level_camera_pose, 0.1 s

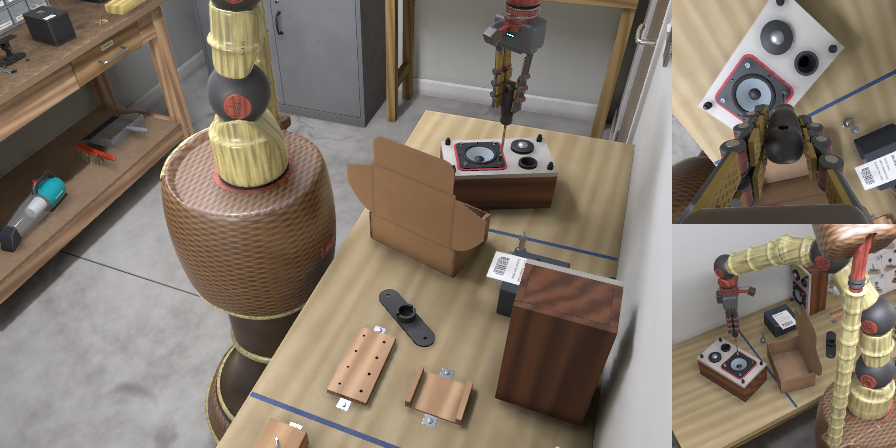R 323 657 1114, -1 100 -1, 63 0 -78, 29. Base. Camera 935, -5 66 75, 100 7 0
R581664528499600499563500422029 B500500500

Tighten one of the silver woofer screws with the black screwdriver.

R581664529499600500594501465021
